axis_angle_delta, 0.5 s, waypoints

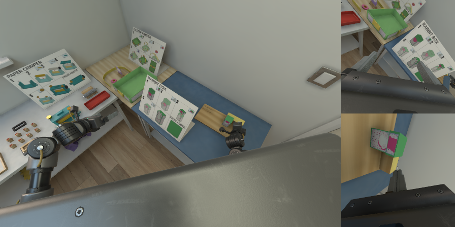R 395 -538 858, 61 -65 -45, 61 2 79, 0. L 538 251 1024, 68 -46 -56, -31 -88 35, 110. Camera 116 -14 1625, 51 -11 -85, -21 -98 0

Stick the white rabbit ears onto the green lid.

right position: 0.5 1.5 1.7; rotation: -0.28 0.75 0.60 52.0; gripper: 0.0
left position: 0.1 -0.1 0.0; rotation: 0.42 0.24 -0.87 0.1
